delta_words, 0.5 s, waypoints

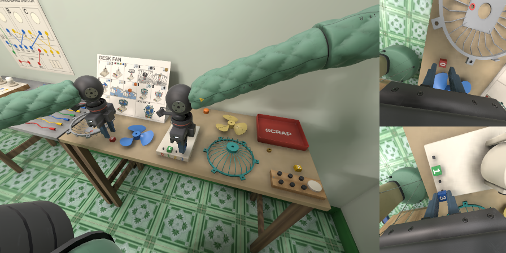R -25 443 395, 1 100 0, 27 0 96, 19. L -348 458 493, 1 100 0, 22 0 98, 30. Camera 509, 0 65 76, 100 0 0

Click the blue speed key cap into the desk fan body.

R down 17 near 1 tipaway 0 close 19 L right 0
